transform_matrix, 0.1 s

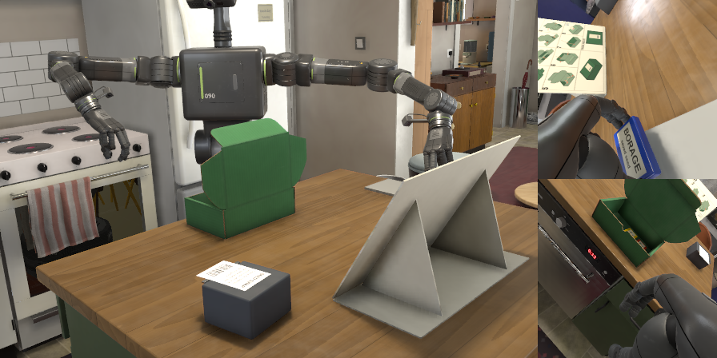R 442 -241 153, 0 0 -100, 42 91 0, 43, tips 15 18 124, 23 76 126, 6 76 125, -10 40 66, -22 39 59. L 443 680 71, 15 22 -96, -89 45 -3, 74, tips 15 -2 125, 23 -91 126, 7 -92 125, -10 -41 57, -22 -41 52. Base. Camera 1963 363 521, -95 -10 -28, -9 99 -4
right matrix: -0.906 0.422 0.001 0.442 0.422 0.906 -0.001 -0.241 -0.001 -0.001 -1.000 0.153; gripper: 0.043; thumb: 0.015 0.018 0.124; index: 0.023 0.076 0.126; middle: 0.006 0.076 0.125; ring: -0.010 0.040 0.066; little: -0.022 0.039 0.059
left matrix: -0.429 -0.891 0.149 0.443 -0.864 0.453 0.221 0.680 -0.264 -0.034 -0.964 0.071; gripper: 0.074; thumb: 0.015 -0.002 0.125; index: 0.023 -0.091 0.126; middle: 0.007 -0.092 0.125; ring: -0.010 -0.041 0.057; little: -0.022 -0.041 0.052
base: 0.000 0.000 0.000

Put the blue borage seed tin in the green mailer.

right matrix: -0.907 0.422 0.002 0.442 0.422 0.907 -0.001 -0.242 -0.002 0.000 -1.000 0.153; little: -0.021 0.039 0.059
left matrix: -0.376 -0.917 0.133 0.432 -0.890 0.397 0.222 0.637 -0.256 -0.035 -0.966 0.097; gripper: 0.059; thumb: 0.016 -0.028 0.124; index: 0.023 -0.078 0.126; middle: 0.007 -0.079 0.124; ring: -0.010 -0.043 0.056; little: -0.021 -0.041 0.051
